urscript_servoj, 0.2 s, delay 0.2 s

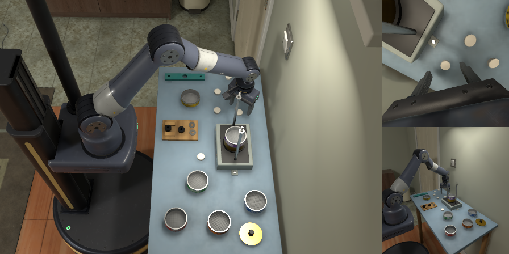R joints -16 50 68 0 61 -37, 581 151 47, 0 0 -100, -80 59 0, 71. Torso joints 428. Base. Camera 390 -737 1284, 0 54 -84, 100 1 1
servoj([-0.2812, 0.8776, 1.1950, 0.0012, 1.0659, -0.6544])
rq_move(90)
set_torso([0.428])
set_base([0.000, 0.000, 0.0000])

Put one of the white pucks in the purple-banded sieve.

servoj([-0.2806, 0.9272, 1.2080, 0.0002, 1.0066, -0.6545])
rq_move(214)
set_base([0.000, 0.000, 0.0005])
